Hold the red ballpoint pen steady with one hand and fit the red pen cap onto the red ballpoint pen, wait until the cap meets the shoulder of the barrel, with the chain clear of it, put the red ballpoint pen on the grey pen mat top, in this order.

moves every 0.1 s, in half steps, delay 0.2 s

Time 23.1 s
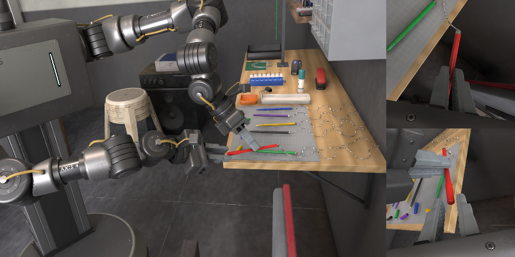C527 R513614444586536537515550415018e392597402 L532613447557581488517474405007e508528506

R429460471 L542514551511512502500
R431456472e455510454 L552518564512514503500
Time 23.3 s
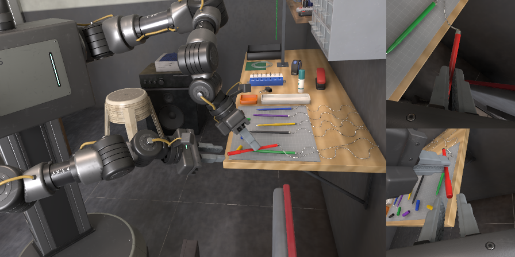C527 R509612442586536536515550415018e388599397 L532613448557581488517475405007e508529507

R438456474 L558520570513516501500
R451464480 L554520568514516499500
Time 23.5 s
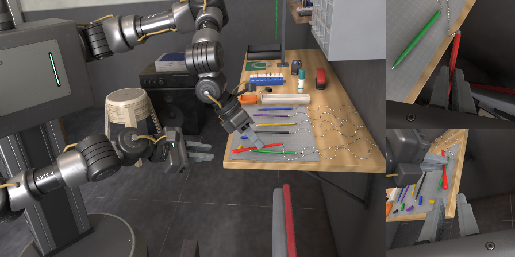C527 R499607438586536536515550415018e383600391 L537615453556582490513480403007e509530513

R471478487 L556520569516516500500
L555522567515516502500
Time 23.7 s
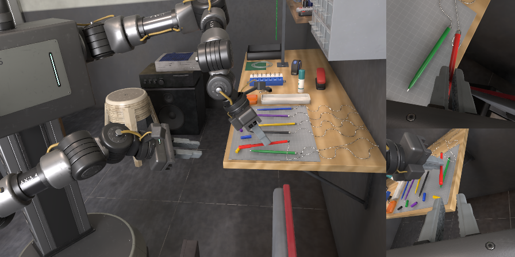C527 R492603435586536536515550415018e379601387 L543617461554583491507485401007e511532521

L549532558513516501500e502530550
L538542549512514500500
